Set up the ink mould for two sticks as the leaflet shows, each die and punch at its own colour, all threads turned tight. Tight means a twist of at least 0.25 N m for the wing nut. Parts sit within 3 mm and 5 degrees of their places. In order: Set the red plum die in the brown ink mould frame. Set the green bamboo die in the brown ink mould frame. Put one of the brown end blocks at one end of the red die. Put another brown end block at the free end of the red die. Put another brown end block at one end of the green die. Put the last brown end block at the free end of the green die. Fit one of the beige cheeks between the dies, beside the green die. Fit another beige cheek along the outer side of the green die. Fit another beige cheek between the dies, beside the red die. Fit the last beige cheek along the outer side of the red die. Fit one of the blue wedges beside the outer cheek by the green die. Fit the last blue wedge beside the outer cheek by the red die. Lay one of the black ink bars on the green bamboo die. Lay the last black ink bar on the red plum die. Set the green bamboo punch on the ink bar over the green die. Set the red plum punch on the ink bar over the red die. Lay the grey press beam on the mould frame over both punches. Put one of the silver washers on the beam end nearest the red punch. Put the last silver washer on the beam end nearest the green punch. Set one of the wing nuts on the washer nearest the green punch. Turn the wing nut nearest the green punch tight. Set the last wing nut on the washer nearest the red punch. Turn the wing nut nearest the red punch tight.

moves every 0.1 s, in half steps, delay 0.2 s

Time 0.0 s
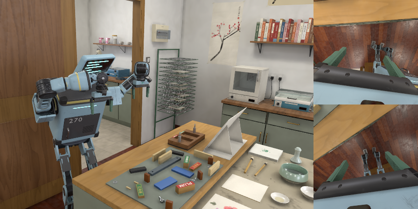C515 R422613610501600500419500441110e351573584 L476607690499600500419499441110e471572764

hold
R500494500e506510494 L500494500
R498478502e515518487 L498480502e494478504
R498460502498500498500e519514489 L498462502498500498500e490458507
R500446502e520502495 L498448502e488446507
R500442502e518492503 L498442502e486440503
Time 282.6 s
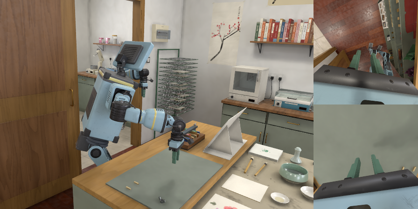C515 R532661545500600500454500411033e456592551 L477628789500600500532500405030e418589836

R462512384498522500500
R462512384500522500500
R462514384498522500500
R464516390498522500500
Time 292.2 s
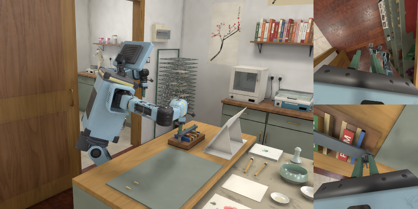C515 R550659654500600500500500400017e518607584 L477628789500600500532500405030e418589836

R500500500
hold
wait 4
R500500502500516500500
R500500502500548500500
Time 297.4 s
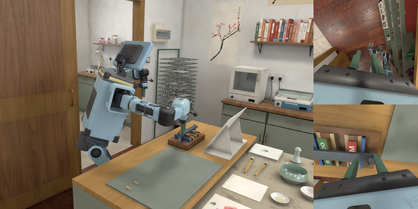C515 R554657656500600500475500403046e520608587 L477628789500600500532500405030e417589836

R457500526500476502500
R478500533500474502500
R496500536500474502500
R516500533500476500500
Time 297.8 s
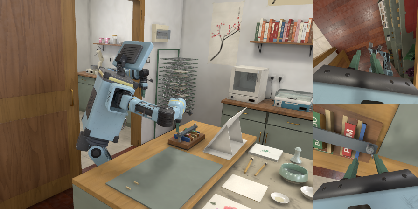C515 R545657660500600500494500400047e520609588 L477628789500600500532500405030e417589836

R529500524500476500500
R537500510502474500500
R540500494502474500500
R531500478500476498500
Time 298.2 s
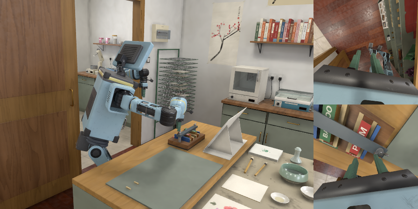C515 R550657665499600500513500401046e524609594 L477628789500600500532500405030e417589836

R514500469500476498500
R494500464500474500500
R478500461500474500500
R462502466500476500500
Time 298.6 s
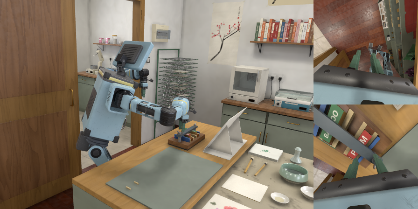C515 R553657660500600500532500405045e522609590 L477628790500600500532500405030e417589836

R451502477498476500500e480490467
R450500493498474500500
R459498510500474500500
R475500525500476502500
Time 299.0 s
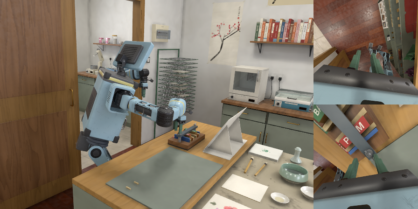C515 R543657655501600500552500414046e517607584 L477628789500600500532500405030e418589836

R490502535500476502500
R508502536500476502500
R522500533500474502500
R533500520502474500500
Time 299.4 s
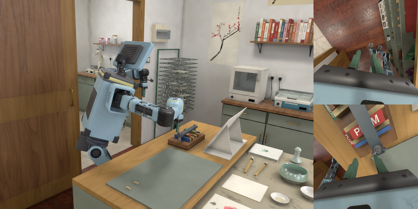C515 R542657661500600500565500424047e520608588 L477628789500600500532500405030e418589836

R536500504502474500500
R529500484500474500500
R520500469500476498500
R508500456500476498500
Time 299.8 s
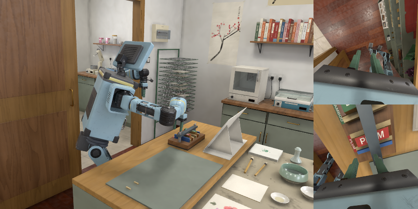C515 R548657662499600500579501438045e522608591 L477628789500600500532500405030e418589836

R491500450500476500500
R475502453500476500500
R470502464498476500500
R500500492498474500500
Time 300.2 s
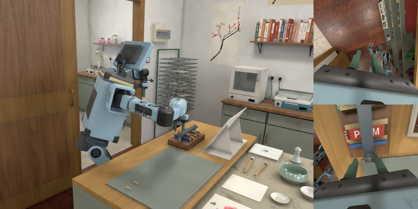C515 R547657653500600501589501454046e517607583 L478628790500600500532500405030e418589836

R535500516500476500500
R533502516500486500500
R512502505
hold
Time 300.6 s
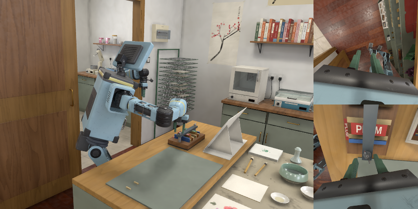C515 R550657654500600500595500469046e518608584 L478629790500600500532500405030e418589836

hold
R500500500
hold
R502504502500502500494
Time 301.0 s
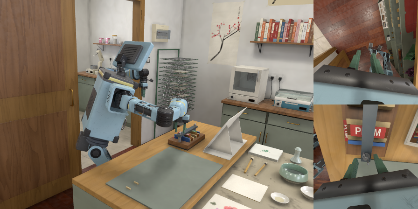C515 R550657653500600500595500469046e518608584 L477628789500600500532500405030e418589836

R502512500500504500500e500496500
R500516500500506500488
R500508500500508500500
R500504500
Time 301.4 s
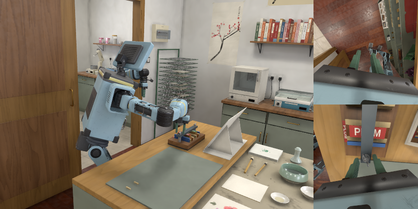C515 R551659654500600500594500466030e518607584 L477628789500600500532500405030e418589836

hold
hold
R500500500500500500479
hold
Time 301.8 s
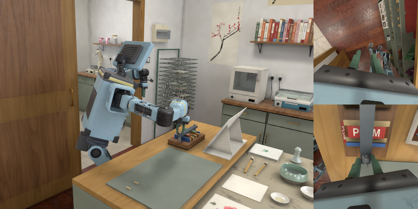C515 R551660654500600500593500464030e518608584 L477628789500600500532500405030e418589836

hold
hold
R500500500500522500500
R500500500500558500500
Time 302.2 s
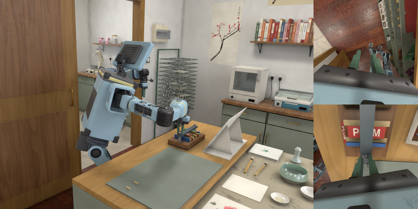C515 R551660654500600500593500464017e518608584 L477628789500600500532500405030e418589836

R500500500500582500500
R500500500500592500500
R500500500500594500500
R500500500500592500500e500500500
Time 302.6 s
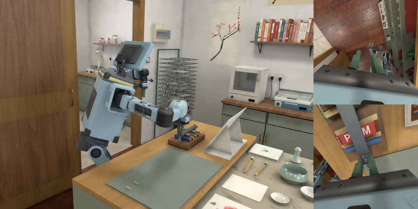C515 R551660654500600500561500421017e518609584 L477628789500600500532500405030e418589836

R500500500498582500500
R500500502498568500500
R500500502500558500500
R498500502500552500500
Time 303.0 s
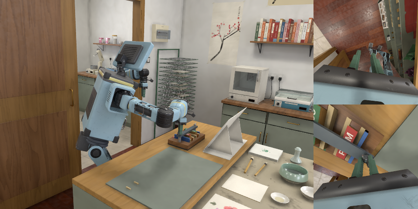C515 R551660654500600500504500400017e518609585 L477628789500600500532500405030e418589836

R498500502500552500500e500496498
R498500502500552500500
R500500502500552500500
R500500502500554500500
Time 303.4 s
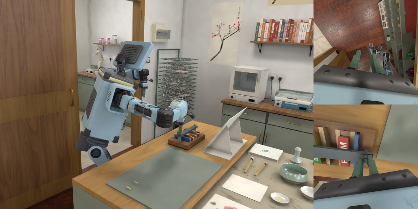C515 R551660653500600500465500406016e518609585 L477628789500600500532500405030e418589836

R500500502500554500500
R500500502502554500500
R500500502502546500500
R500500502500534500500
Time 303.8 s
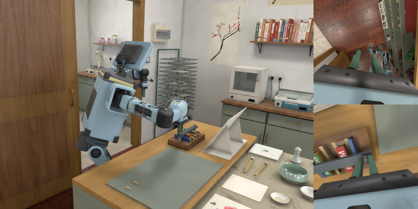C515 R551660654500600500432500427017e518610585 L477628789500600500532500405030e418589836

R500500502500524500500
R500500502500520500500
R500500500500498500500
hold
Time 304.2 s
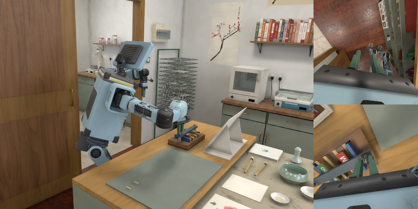C515 R551660654500600500420500441017e518610585 L477628789500600500532500405030e418589836

hold
hold
hold
R500500500500500500514
hold
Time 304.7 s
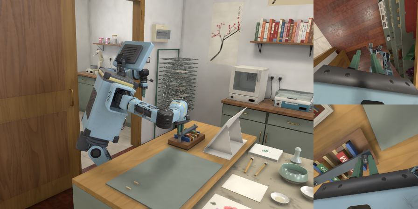C515 R551660654500600500422500438016e518610585 L477628789500600500532500405030e418589836

hold
R500500500
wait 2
R500498500
R500488500
R500474500500500500517
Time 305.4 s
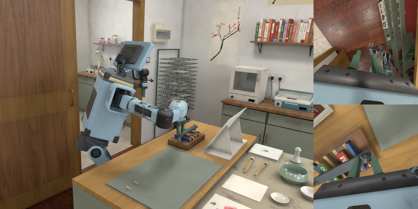C515 R551660654500600500422500438030e518610585 L477628789500600500532500405030e418589836

R496458500
R492446498500500500537
R478440495
R462442492500500500528
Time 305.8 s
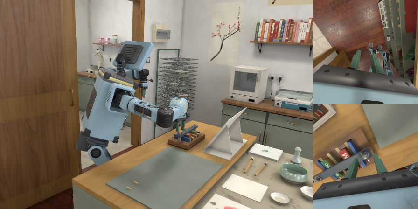C515 R550651654500600500422500438059e518608584 L477628789500600500532500405030e418589836

R451448489
R449454489500500500509
R457466490
R472480494
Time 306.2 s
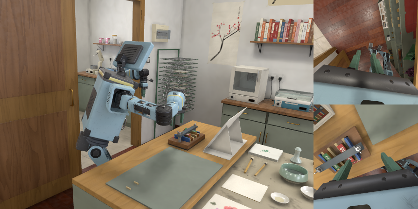C515 R540640652500600500422500438091e516603581 L477628789500600500532500405030e418589836

R486490497
hold
hold
hold
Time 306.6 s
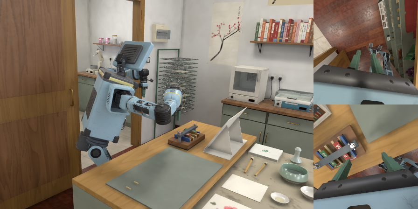C515 R536637651500600500422500438091e515602580 L477628789500600500532500405030e418589836

hold
hold
hold
hold
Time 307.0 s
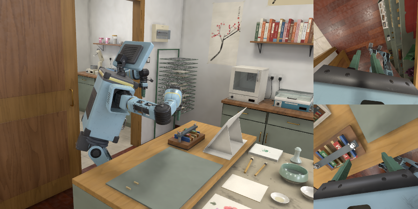C515 R536637651500600500422500438091e515602580 L477628789500600500532500405030e418589836

hold
hold
hold
hold
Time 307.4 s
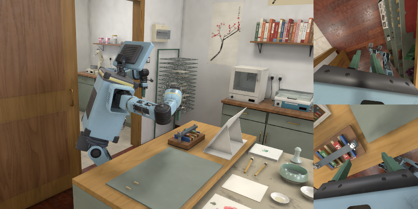C515 R536637651500600500422500438091e515602580 L477628789500600500532500405030e418589836

done
